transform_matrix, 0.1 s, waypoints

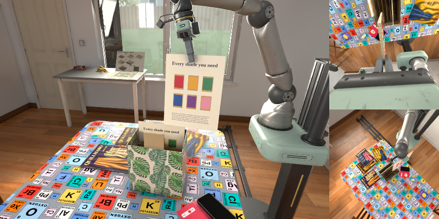R 472 246 571, -25 16 -95, -14 -98 -13, 6. Base. Camera 462 968 691, 13 -90 -40, -99 -15 0
matrix: 0.958 -0.142 -0.250 0.472 -0.103 -0.981 0.163 0.246 -0.268 -0.130 -0.955 0.571; gripper: 0.006
base: 0.000 0.000 0.000

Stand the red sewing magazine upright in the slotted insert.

matrix: 0.981 -0.077 -0.177 0.560 -0.040 -0.978 0.205 0.192 -0.189 -0.194 -0.963 0.567; gripper: 0.000
